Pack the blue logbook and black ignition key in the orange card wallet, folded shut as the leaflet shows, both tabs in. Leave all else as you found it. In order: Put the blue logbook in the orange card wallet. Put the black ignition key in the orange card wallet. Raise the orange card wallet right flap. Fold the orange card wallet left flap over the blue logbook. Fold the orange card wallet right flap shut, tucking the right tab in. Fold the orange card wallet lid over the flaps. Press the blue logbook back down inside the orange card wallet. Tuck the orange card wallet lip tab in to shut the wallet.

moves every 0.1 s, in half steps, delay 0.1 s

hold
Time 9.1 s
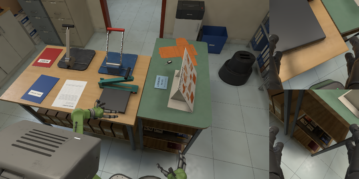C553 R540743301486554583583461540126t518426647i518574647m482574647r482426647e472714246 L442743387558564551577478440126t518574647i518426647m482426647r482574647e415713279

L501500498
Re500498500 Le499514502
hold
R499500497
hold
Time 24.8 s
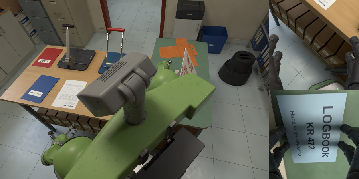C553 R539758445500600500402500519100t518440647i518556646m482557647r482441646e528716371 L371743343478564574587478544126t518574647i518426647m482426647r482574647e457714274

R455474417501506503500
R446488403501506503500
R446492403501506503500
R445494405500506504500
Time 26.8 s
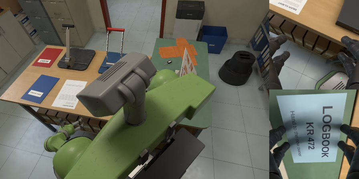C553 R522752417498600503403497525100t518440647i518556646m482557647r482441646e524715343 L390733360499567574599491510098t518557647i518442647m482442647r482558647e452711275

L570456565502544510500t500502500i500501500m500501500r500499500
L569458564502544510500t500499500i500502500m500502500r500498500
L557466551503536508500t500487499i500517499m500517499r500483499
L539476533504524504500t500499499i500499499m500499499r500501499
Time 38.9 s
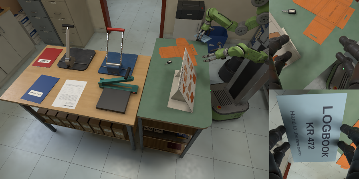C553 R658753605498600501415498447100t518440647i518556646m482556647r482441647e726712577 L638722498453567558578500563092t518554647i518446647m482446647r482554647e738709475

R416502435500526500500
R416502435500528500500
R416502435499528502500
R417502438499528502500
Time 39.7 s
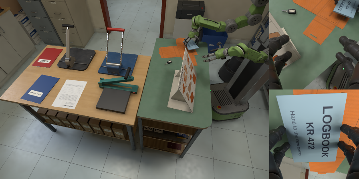C553 R622756579501600501401501483100t518440647i518556646m482556647r482441647e696705575 L638722498453567558578500563092t518554647i518446647m482446647r482554647e738709475

R460532469499514502500
R486542488
R500536500
R504522502
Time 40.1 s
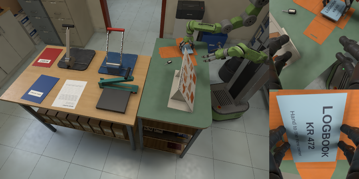C553 R615763573501600501400501492100t518440647i518556646m482556647r482441647e692706574 L638722498453567558578500563092t518554647i518446647m482446647r482554647e738709475

R502510501
hold
hold
R503498499
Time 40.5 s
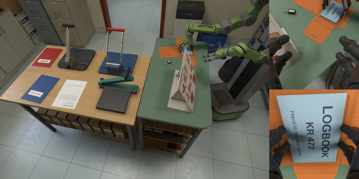C553 R615765573500600500400500491100t518440647i518556646m482557647r482441647e692706574 L639722498453567558578500563092t518554647i518446647m482446647r482554647e738709475

Rt500508501i500487501m500486501r500517501
Rt500503501i500496501m500495501r500506501
Rt500499500i500501500m500501500r500499500
Rt500498500i500501500m500501500r500499500
Rt500498500i500501500m500501500r500498500
Rt500498500i500502500m500502500r500498500
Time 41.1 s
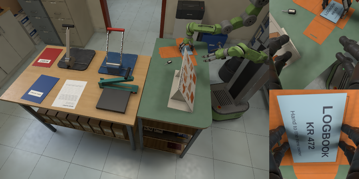C553 R615765573500600500400500491105t518438647i518559646m482559647r482438647e692706574 L638722498453567558578500563092t518554647i518446647m482446647r482554647e738709475

Rt500495500i500507500m500507500r500494500
Rt500495499i500509500m500508500r500493500
Ri500507500r500496500
Rm500503500
hold
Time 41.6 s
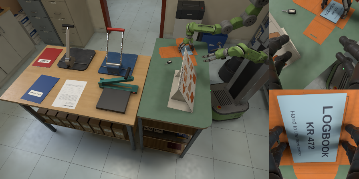C553 R615765573500600500400500491119t518433646i518567646m482567647r482432647e692706574 L638722498453567558578500563092t518554647i518446647m482446647r482554647e738709475

hold
hold
R502488501
R502474501
R502468501
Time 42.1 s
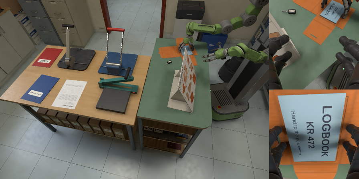C553 R615763573500600500400500491119t518432646i518568647m482567647r482432647e692706574 L638722498453567558578500563092t518554647i518446647m482446647r482554647e738709475

R503470499
R503482499
hold
hold
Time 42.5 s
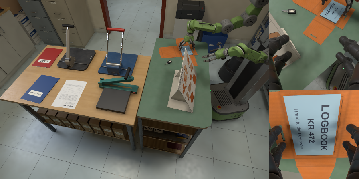C553 R615759573500600500400500491119t518432646i518568647m482567647r482432647e692704574 L638722498453567558578500563092t518554647i518446647m482446647r482554647e738709475

hold
hold
hold
R504498502
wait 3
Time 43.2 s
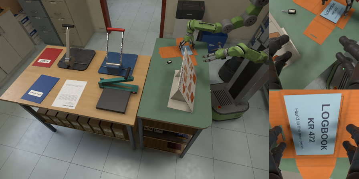C553 R615759574500600500400500491119t518432646i518568647m482567647r482432647e692704574 L638722498453567558578500563092t518554647i518446647m482446647r482554647e738709475

R502482501497508505500t500508500i500494500m500494500r500506500
R499464497492518512500t500513500i500489500m500489500r500511500
R484448483483530521500t500512500i500488500m500488500r500512500
R466446465474542525500t500507500i500488500m500489500r500512500
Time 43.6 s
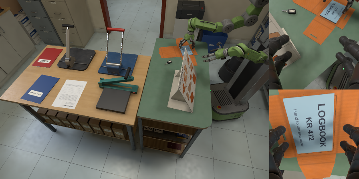C553 R613753572492600495400492504098t518444646i518558647m482558647r482442647e695704574 L638722498453567558578500563092t518554647i518446647m482446647r482554647e738709475

R446460443469548527500t500504500i500488500m500488500r500512500
R431480432466548528500t500503500i500488500m500488500r500512500
R425490426462548526500t500505500i500488500m500488500r500512500
R423490426459548524500t500507500i500488500m500488500r500512500
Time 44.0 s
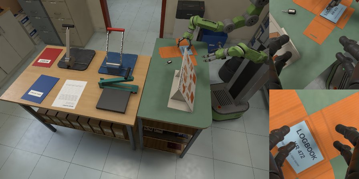C553 R599747559469593478411480541079t518449646i518544647m482544647r482456647e694704573 L638722498453567558578500563092t518554647i518446647m482446647r482554647e738709475

R423492426455544522500t500509500i500489500m500489500r500511500
R425492426453542523500t500509500i500495500m500495500r500505500
R427492427450540520500t500509500i500496500m500496500r500504500
R431492432451536518500i500499500m500499500r500501500
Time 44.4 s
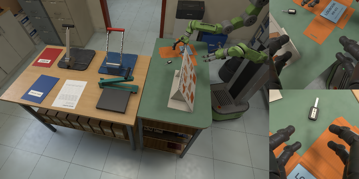C553 R582745543448577463431488572059t518460646i518535647m482535647r482465647e691706571 L638722498453567558578500563092t518554647i518446647m482446647r482554647e738709475

R446494448461528514500t500507499i500486497m500486497r500514497
R466498465473518509500t500502500i500499500m500499500r500501500
R485498481486508506500t500504500i500496500m500496500r500504500
Ri500506501m500505501r500494501
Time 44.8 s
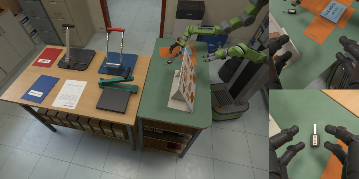C553 R573744534438565457443500582048t518465646i518530646m482530646r482470646e689707570 L638722498453567558578500563092t518554647i518446647m482446647r482554647e738709475

Rt500502500
hold
R500502500m500502500e498490499 Le500490500
R494514495500502500500
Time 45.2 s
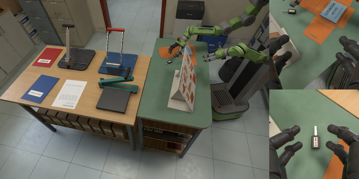C553 R573744534437565456443500582050t518467646i518533646m482532646r482467646e689707570 L639722498453567558578500563092t518554647i518446647m482446647r482554647e738708475

R485528490
R479546485500502500500
R475552483500504500500
R482552487
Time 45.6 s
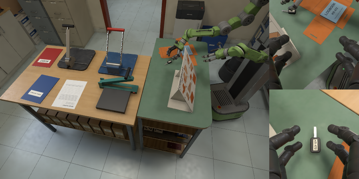C553 R568753531437565458445501583050t518467646i518533646m482533646r482467646e685705568 L638722498453567558578500563092t518554647i518446647m482446647r482554647e739708475

R492544494
R499536497
R503530499
hold
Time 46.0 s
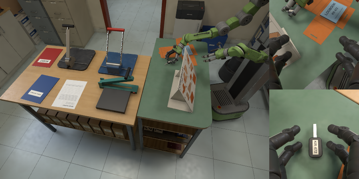C553 R567762530436565458445500584050t518467646i518533646m482533646r482467646e682706567 L638722498453567558578500563092t518554647i518446647m482446647r482554647e739708475

R502506501
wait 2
Rt500502500i500498500m500498500r500502500
Rt500508500i500492500m500492500r500508500
Rt500511500i500489500m500489500r500512500
